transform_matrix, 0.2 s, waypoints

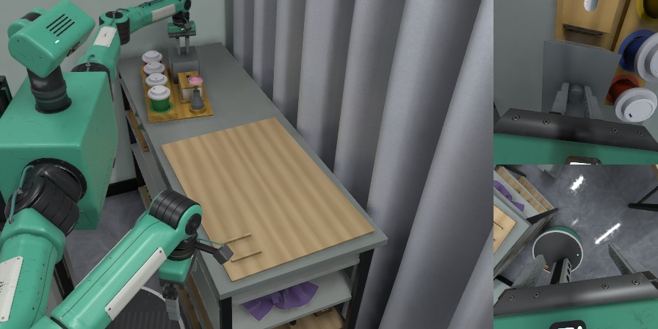R 355 -372 260, -1 0 -100, -23 -97 0, 110. L 270 962 127, 0 0 -100, -98 -19 0, 24. Base. Camera 450 -998 1080, 4 78 -63, 100 -4 1
right matrix: 0.973 -0.230 -0.010 0.355 -0.230 -0.973 0.000 -0.372 -0.009 0.002 -1.000 0.260; gripper: 0.110
left matrix: 0.190 -0.982 -0.002 0.270 -0.982 -0.190 0.002 0.962 -0.003 0.002 -1.000 0.127; gripper: 0.024
base: 0.000 0.000 0.000

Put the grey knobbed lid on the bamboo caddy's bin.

right matrix: 0.973 -0.230 -0.010 0.355 -0.230 -0.973 0.000 -0.371 -0.010 0.002 -1.000 0.260
left matrix: 0.190 -0.982 -0.012 0.270 -0.982 -0.190 0.002 0.962 -0.004 0.011 -1.000 0.125; gripper: 0.038
